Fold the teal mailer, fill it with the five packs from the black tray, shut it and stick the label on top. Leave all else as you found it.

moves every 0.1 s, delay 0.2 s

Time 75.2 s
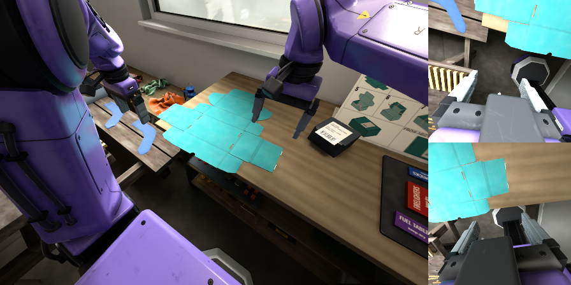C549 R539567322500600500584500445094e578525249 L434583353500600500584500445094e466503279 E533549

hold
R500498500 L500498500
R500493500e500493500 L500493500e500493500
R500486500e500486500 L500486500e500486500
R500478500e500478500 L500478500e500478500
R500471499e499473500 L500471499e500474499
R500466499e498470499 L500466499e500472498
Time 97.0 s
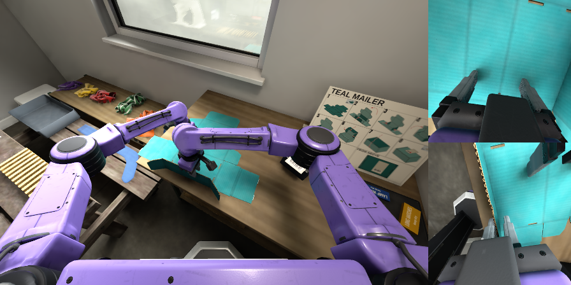C552 R481641320500600501541499591021e563580308 L475656363522597490459500409094e415583303 E500552

hold
R501501500500500500480 L500500500
hold
hold
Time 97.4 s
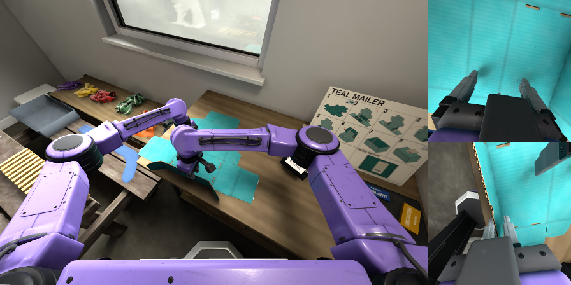C552 R480641320500600500541500591021e563580308 L475653364522597490459500409094e414582303 E500552

hold
R500500500
hold
R500500500
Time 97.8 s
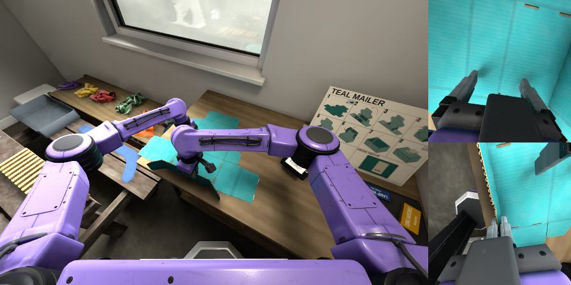C552 R480642320500600500541500591003e563580308 L475653364522597490459500409094e414582303 E500552

R504500501500499500500 L502500501500499500500
R509500502500497500500 L504500501500497500500
R516500505500494500500 L507500503500494500500
R522500506500491500500 L509500504500491500500
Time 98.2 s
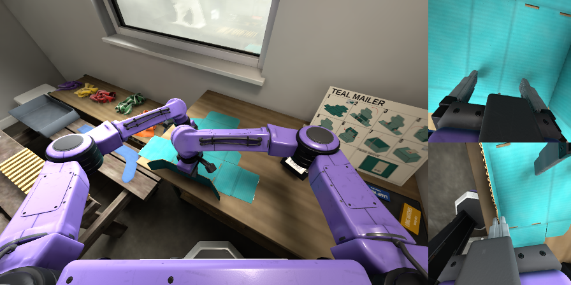C552 R481641320500600500540500592003e564580308 L475653364522597490460500408094e415582303 E500552

R528500508500489500500e527505497 L511500505500489500500
R531500509500488500500e529506496 L512500505500487500500
R533500510500487500500e529507495 L513500505500487500500
R533500511500487500500e530505494 L514500504500486500500
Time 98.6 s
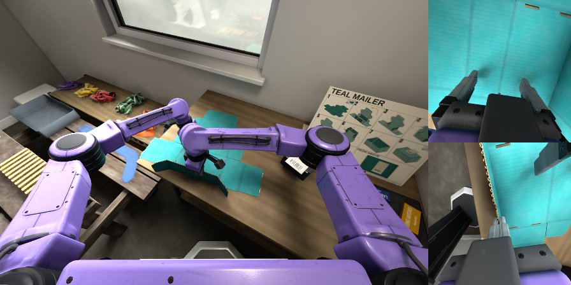C552 R489642322500600500530500595003e572581307 L478653365523597493470500405094e417581304 E500552

R534500511500487500500e529505493 L514500504500486500500
R533500511500487500500e529505492 L514500504500486500500
R532500511500488500500 L513500503500488500500
R528500510500489500500 L513500502500489500500
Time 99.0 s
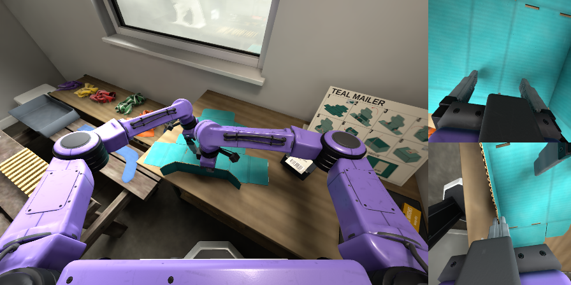C552 R500641326500600500515500599003e581582305 L483653367524597496485500401094e419581304 E500552

R520500507500492499500
L505500501
hold
R500498500500500500537 L500501500
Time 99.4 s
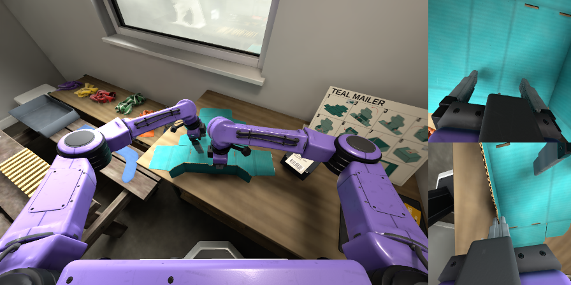C552 R507641328500600500505500600003e587583303 L486653367524597498495500400094e421580305 E500552

R500491500502500500500 L500505500
R500482500505500500500 L500511500
R500476500510500499500e504487500 L500516500
R501475498513500499500 L500518500
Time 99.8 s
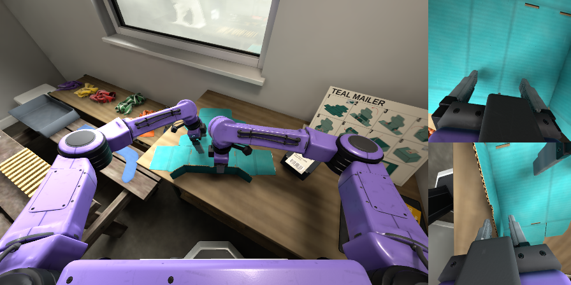C552 R507639328500600502505498600040e588581303 L486654367524597498495500400094e421581305 E500552

R508484488516500499500 L500513500
R517496477517500499484 L499511499500499500500
R527511469516500499500e532503485
R534523468513500499485e537513480
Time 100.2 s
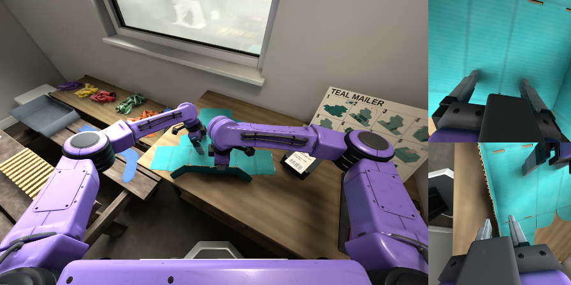C552 R509633326501598518505482598024e592578303 L486656368524597499495500400094e422582306 E500552

R539534477506500500500
R542542488500500500493
R544542498492500500500
R544538503488500500500
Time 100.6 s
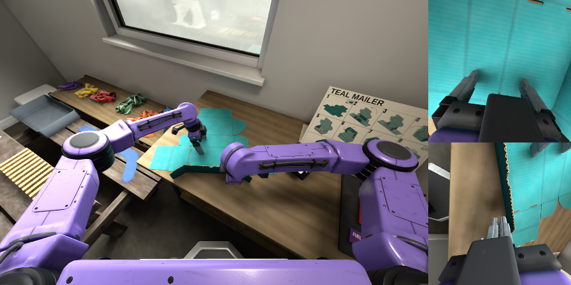C552 R521642318501596529505471596000e603582296 L486656368524597499495500400094e422582306 E500552

R535526505488500500500e526509476
R523517504e515505485
R511508503496500500500e507505492
R504503502498500500500e503501497
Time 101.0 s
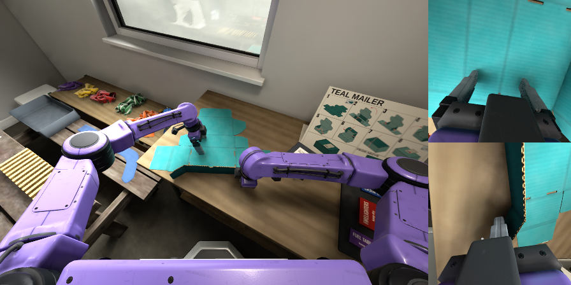C552 R532652318501598517504483598000e612586288 L486656368524597499495500400094e422582306 E500552

hold
hold
hold
hold
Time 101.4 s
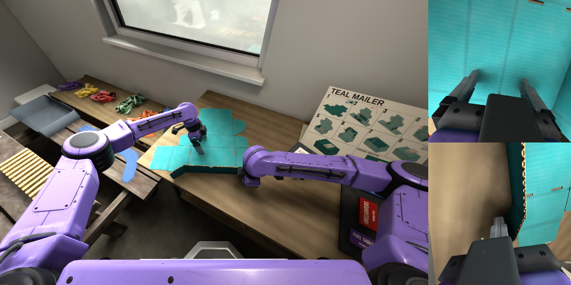C552 R534652318501599516504484599000e613586287 L486656368524597499495500400094e422582306 E500552

hold
R499501503
hold
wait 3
R484488499506500500500
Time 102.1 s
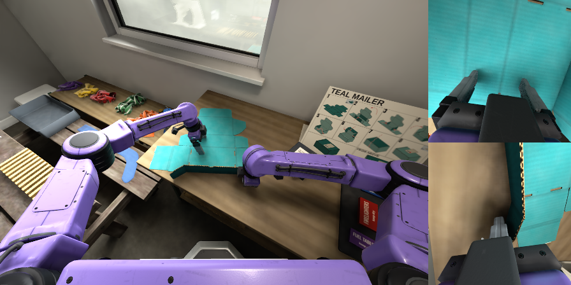C552 R534652319501599516504484599000e613586287 L486656368524597499495500400094e422582306 E500552

R468475496511500499500
R456462494514500499500e470487529
R454456496513500499518e462481532
R457457506510500499500e463481529
R460460519508500500540 Le499508499
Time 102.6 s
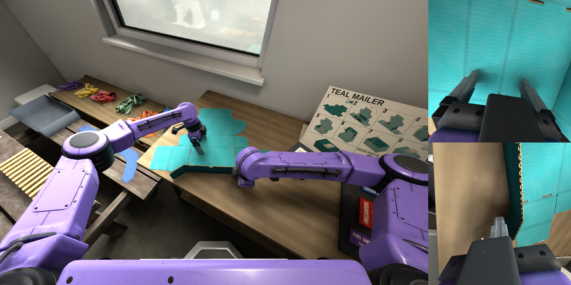C552 R524645317501596527504473596000e605583295 L486656368524597499495500400094e422582306 E500552

R463468535506500500526
R466477544505500500531
R476492539
R487507527
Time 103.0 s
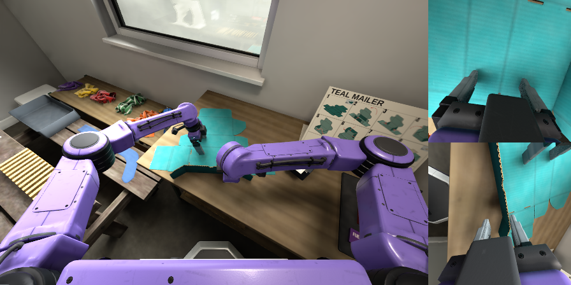C552 R512632323502594535504465593059e593577302 L486656368524597499495500400094e422583306 E500552

R496519516e495513501
R500523512e499516499
R501521518e501517498
R502516527498500500465e498513499
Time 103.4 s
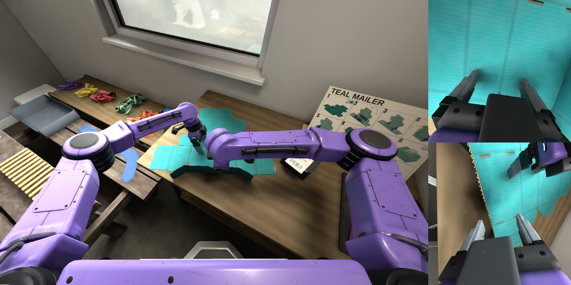C552 R507633331502593537504463593071e589579304 L486656368524597499495500400094e422583306 E500552

R502516533493500500500e496512500
R502519534489500501470
R501523532486500501500
R501526529486500501500
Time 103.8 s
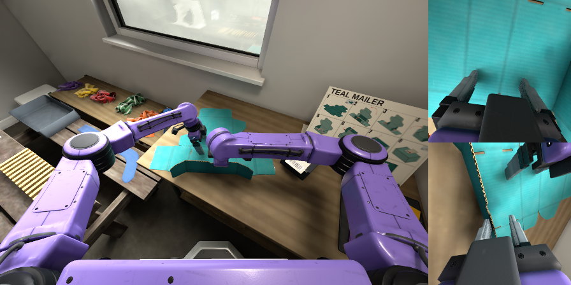C552 R508639339502594534504466594027e588583304 L486656368524597499495500400094e422583306 E500552

R501527524488500501500
R501526519491500501500e488514501
R501523514494500501500e491514500
R501521510496500500497
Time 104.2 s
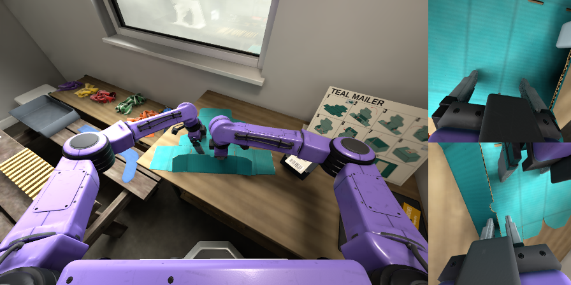C552 R508647347501598519505481598027e584587305 L486656368524597499495500400094e422583306 E500552

R502519509
hold
R501509505
hold
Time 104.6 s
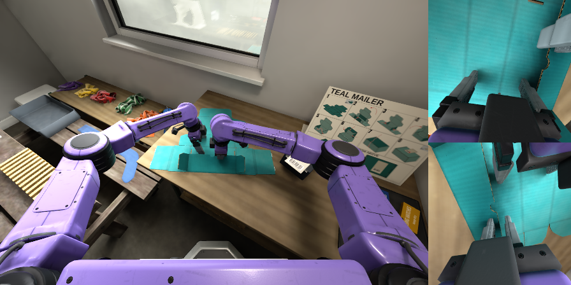C552 R508651350501599513504487599026e582589305 L486656369524597499495501400093e422583306 E500552

hold
hold
hold
hold
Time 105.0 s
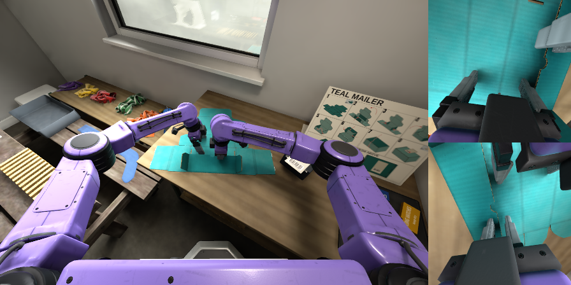C552 R508651350501599513504487599025e582589305 L486656369524597499495501400093e422583306 E500552

hold
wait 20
R501505503
R501493498505500500500
R500479490509500500500e514490498
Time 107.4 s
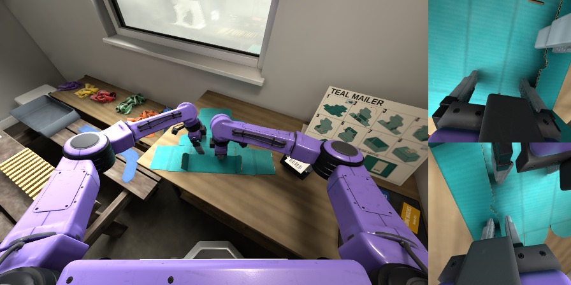C552 R508651350501599513504487599025e582589305 L486656369524597499495501400093e422583306 E500552

R500469480514500499500e519485497
R499465472517500499506
R498467465517500499500
R499470461514500499529e515482497
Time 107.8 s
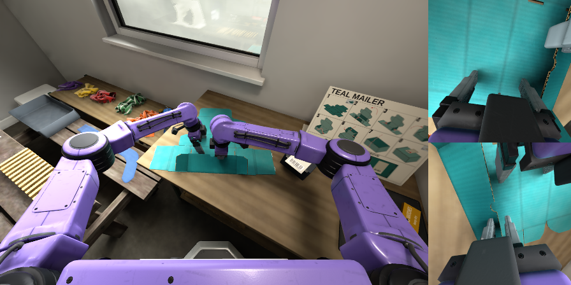C552 R508645346501597522504478597025e586585304 L486656368524597499495500400093e422583306 E500552

R505475457
R514482454501500500479
R524498452496500500500e527492488
R532514453493500500460e532502483
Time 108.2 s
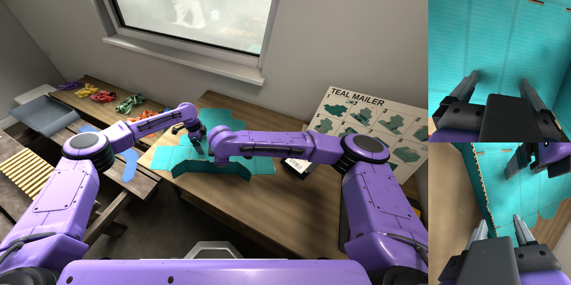C552 R508635333501593537504463593058e592580303 L486656368524597499495500400093e422583306 E500552

R539532465492500500472e537516476
R543543480492500500487e539522471
R547545494489501500500e539520468
R546541501487500500500e535515469
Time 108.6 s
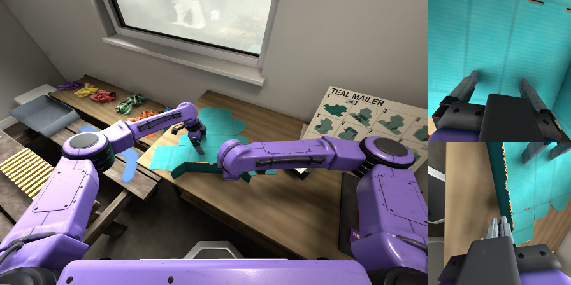C552 R516637321501595532504468595009e600580299 L486656368524597499495500400093e422583306 E500552

R537529504488500500500e526508476
R524518504491500500500
R512508503
hold
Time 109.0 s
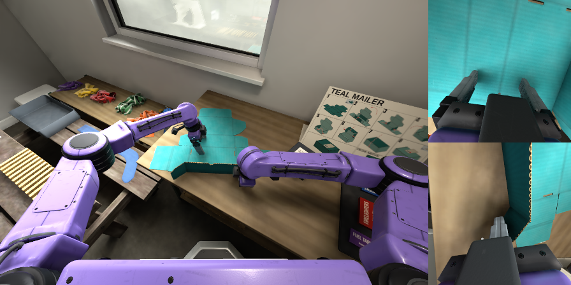C552 R532651319501598519504481598000e612586288 L486656368524597499495500400093e421583306 E500552

R501502501
hold
hold
hold
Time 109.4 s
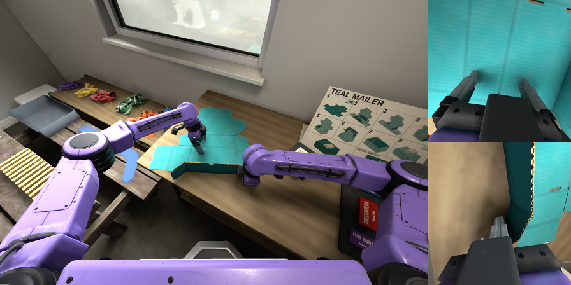C552 R534653319501599516505484599000e613586287 L486656368524597499495500400093e422583306 E500552

R506501514
R512501526501500500500
R513501539499500500500e500501500
R508501542497500500500
R497500542493500501500
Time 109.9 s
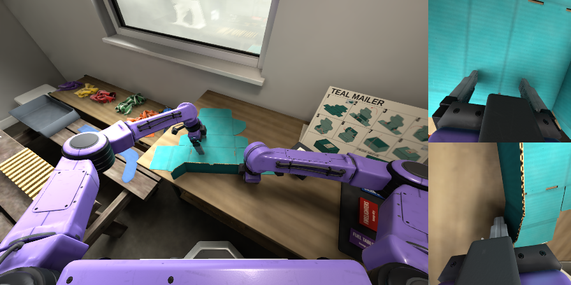C552 R536653325501599516504484599000e613585287 L486656368524597499495500400093e422583306 E500552

R487500539490500501500
R476500534488500501500
R466502529486500501500e456503531
R457503520485500501500e452504530
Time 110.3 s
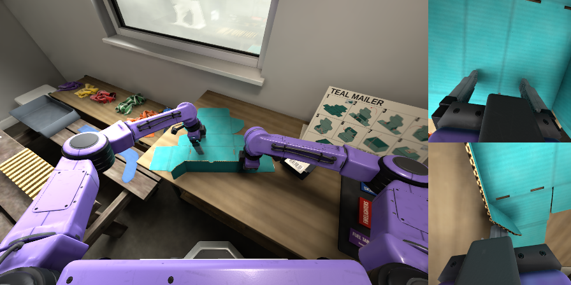C552 R535652337501600507505493600000e606585293 L485656369523597499496500400093e421583306 E500552

R455503510484500501500e452505526
R457501498486500501500e459502520
R460500491489500501500e466502515
R470500486493500500500
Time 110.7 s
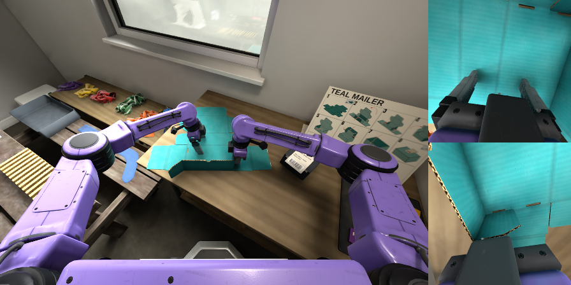C552 R522653341499600490504510599000e592587302 L485656368523597499496500400094e421582306 E500552

R480501484495501500500
R488501488
R495502496
R504503508502500501500
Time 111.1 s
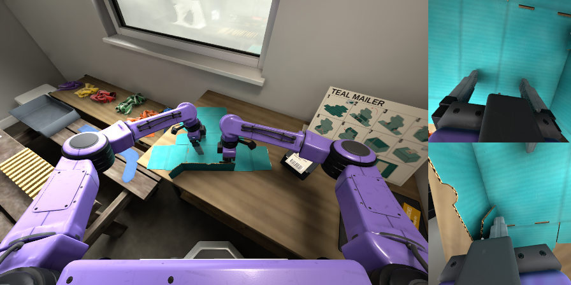C552 R515653336500599484505516599000e586587304 L485656368523597499495500400094e422583306 E500552

R510505519505500501500
R509507529512500500500e504504498
R503506535515500499514e497506500
R495501545513500499507
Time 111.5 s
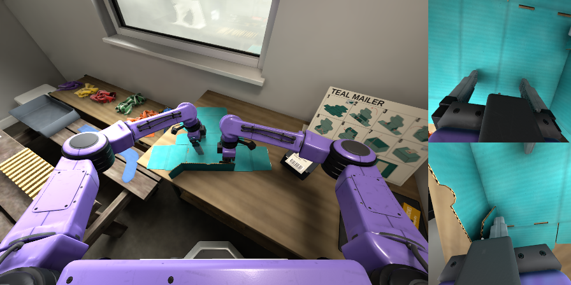C552 R516654340499599488505512599000e588587304 L485656368523597499495500400094e422583306 E500552

R492494555508500500540
R490492564504500506540e468501509
R490495565502500511540e468505507 L504510499
R494502549501500511540e477509503 L505506499
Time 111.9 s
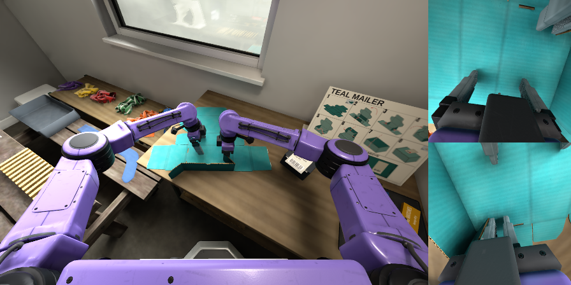C552 R514653355499600499505501600049e581587306 L485656368523597499495500400094e422583306 E500552

R497508528501500507536 L505500500
R500513512 L505487500
R500515504 L501475499500500499473
R501517501 L481473493500500502500
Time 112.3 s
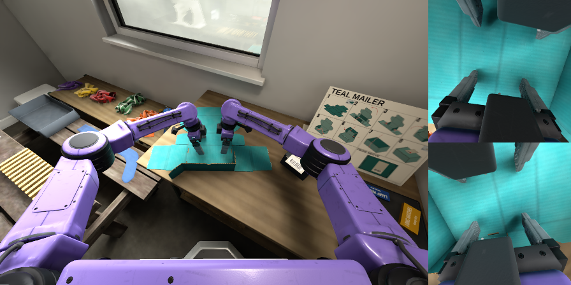C552 R512654367490599500505501600094e574589305 L486656367523597499496500400094e422582305 E500552

R500516499 L458481485500500504460e462485489
R499512499 L440493479500500507474e451490482
L433499477500500507460
L433501476500500508500
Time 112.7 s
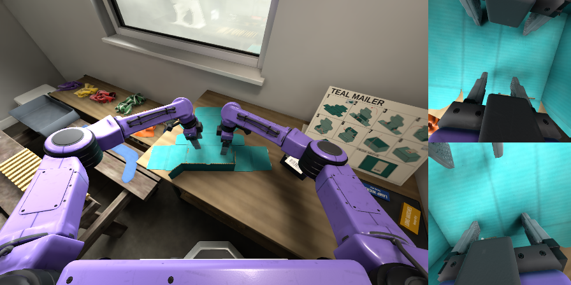C552 R512657368490599501505500600094e573591306 L476649365520598500496501400041e412577303 E500552

L434502473500500509488
L441504465500500508500e454491469
L449504456501500507500e454494464
L461505446501500506500e456497460
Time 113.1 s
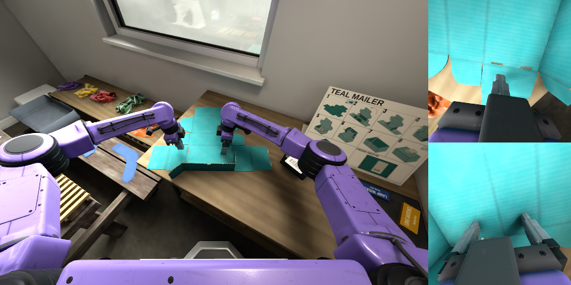C552 R512657368490600501505500600094e573591306 L456649356512599501496501400000e396573295 E500552

L472505440502500505500e459498459
L481506436503500505500e464499458
L485506434503500504500e468501458
L487506433503500504500
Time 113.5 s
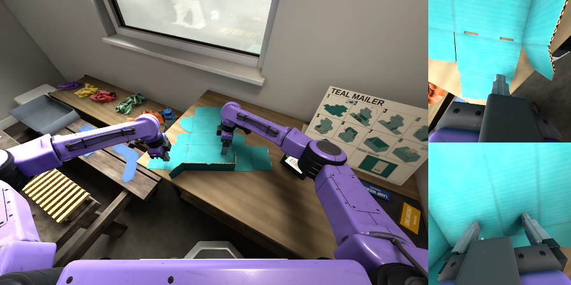C552 R512657368490600500505500600094e573591306 L445650338506600504496504400000e383573282 E500552

L491505435503500504500
L508505445503500503500
L528505459504500502500
L546504477504500501500e519502529
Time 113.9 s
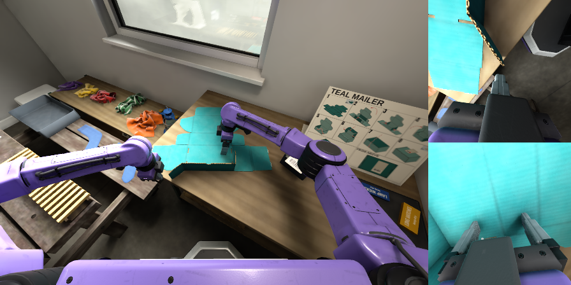C552 R512657368491600501505500600094e573591306 L443652317502600509496509400000e375573269 E500552

L553503490504500501500e529502544
L544502498
L529502501
L513501502
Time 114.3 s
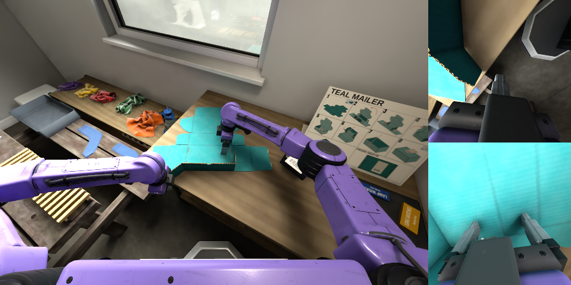C552 R512657368490600501505500600094e573591306 L458652311500599513496513401000e381573280 E500552

L505501502500500499500
hold
hold
hold
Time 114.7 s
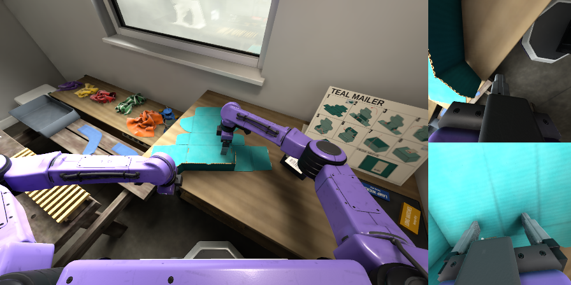C552 R512657368491600501505500600094e573591306 L461653311501599514496514401000e384573283 E500552

hold
hold
L499501503
L499502503
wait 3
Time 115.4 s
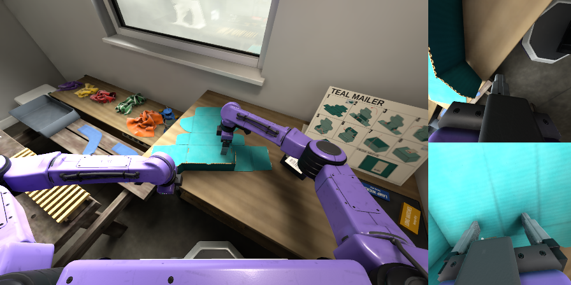C552 R512657368490600501505500600094e573591306 L461653311501599514496514401000e384573282 E500552

L500501515500499500500
L500501529499497500500
L494500539501497500500
L488500541502497500500e501500502
L482500540503498500500e497502497
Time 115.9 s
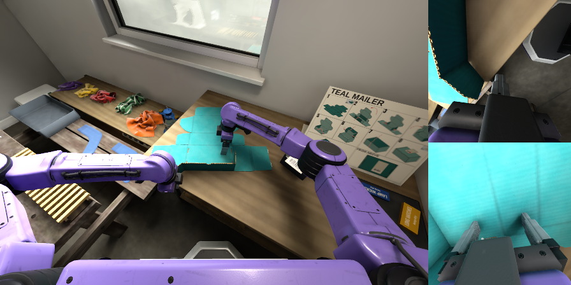C552 R512657368491600501505500600094e573591306 L461653316500599514497514401000e385573285 E500552

Re501506498 L481501541503499500500e498504497
L487501543500500500500e503502504
L495501544497500500500e512501513
L506501542493500500500
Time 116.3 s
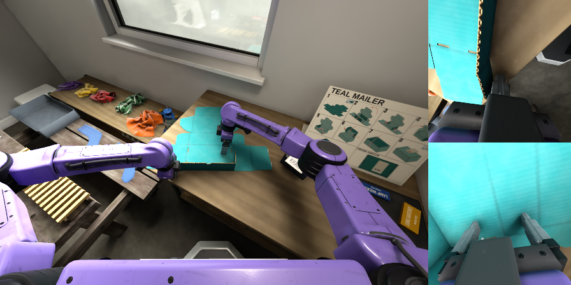C552 R512656368491600501505500600094e573590306 L456652328500599516499516401000e385573284 E500552

L515501538490500500500
L526501532488500500500
L534500525486500500500
L540500515485500500500e547504531
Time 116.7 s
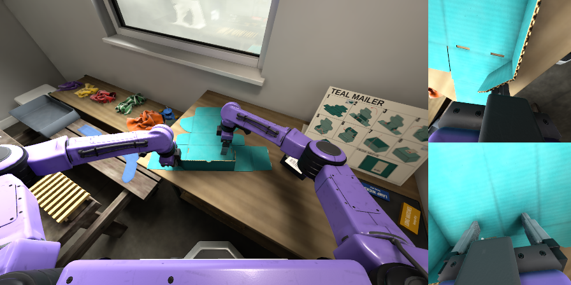C552 R512657368491600501505500600094e573591306 L457653341500600508499508400000e394574292 E500552

L542500506485500500500e545507526
L539501496487500500500e537504519
L534501488489500500500e528504513
L526501483493500500500
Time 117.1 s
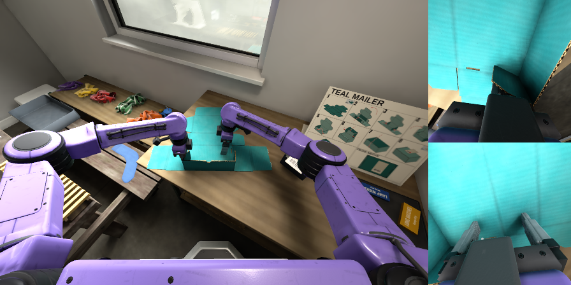C552 R512657368491600501505500600094e573591306 L469653346500600492499492400000e408575301 E500552

L519501483495500500500
L512501488
L505501495
L495503508501500500500
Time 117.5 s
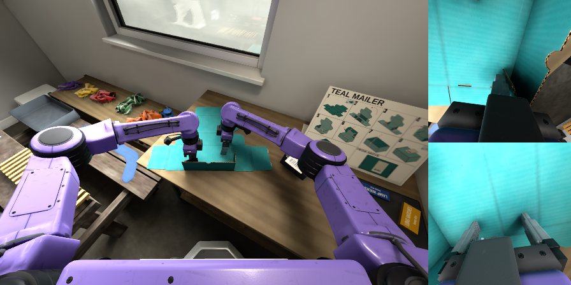C552 R512657368491600501505500600094e573591306 L478652340500599484499484401000e413575303 E500552

L489504519504500500500
L491506526509500500500
L498506529513500499500
L505504535513500499500e506505502
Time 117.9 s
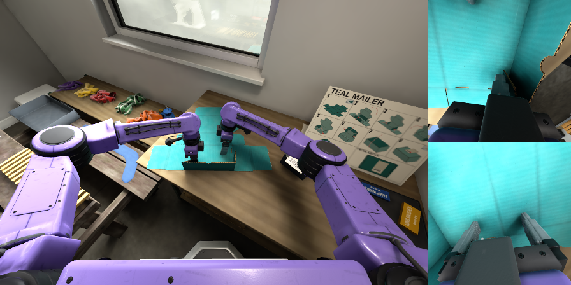C552 R512657368490600501505500600094e573591306 L477653342500599486499486401000e412575303 E500552

L507500542510500500514
L503490548506500500507
R498510500 L496482549503499500513
R491506506500498501500 L492481539502493500500
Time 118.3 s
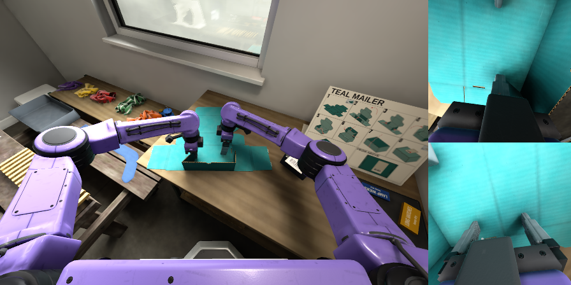C552 R512657368491600501505500600094e573591306 L478654353500600498499498400007e416576305 E500552

R485500512500496501500 L490487527501487500510e507497502
R483489513 L490494516500481500500
R489478510500499501500 L489498512500479500508
R499475505500507500500 L489498509500478500500
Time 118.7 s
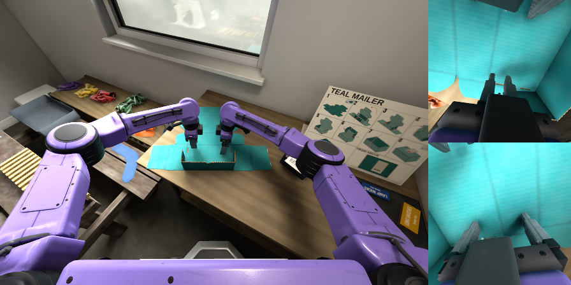C552 R510656370490600500502500600094e568590307 L475648365500600500507500400022e419574306 E500552

R509481501500515499500 L491496507501478500509
R514489501499522498500e508494500 L492495507500478500500
R515494502499524497500 L491497508500478500508
R514495503498525497500 L490498509500478500500e500499501
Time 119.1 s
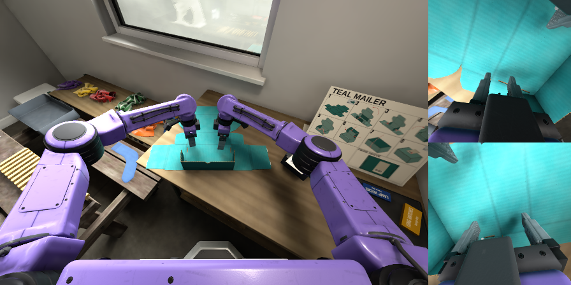C552 R510650371491600501511500599094e570586307 L472647367500600500531500405039e419572305 E500552

R515495503498525497500 L489498509500479500509
R515494502499526497500 L490498508500479500500
R515495502499526497500 L491498508500479500508
R515495502499526497500 L492499508500478500500
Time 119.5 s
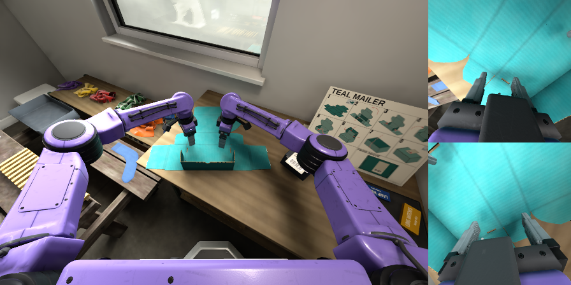C552 R514648371494600501537501593094e572585307 L469647370500600500553500415056e419572305 E500552

R515496503498525497500e503496500 L492500507500478500506
R514497503498525497500 L491500507500478500500
R514498503498525497500 L492500506500479500505
R513499503499526498500 L493501506499479499500
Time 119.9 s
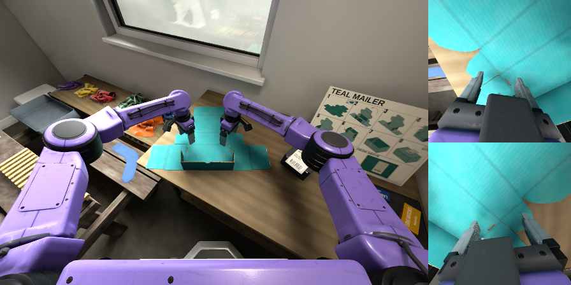C552 R519647372498600501562501578094e573583307 L466646372500600500572500430070e420571305 E500552

R512500503499526500500 L494502505499479499504e501502500
R511501503499526501500 L495503505499478498500e500504500
R510502503499525502500 L495503504500478499505
R510503504499525502500e505502499 L495503504500478499500
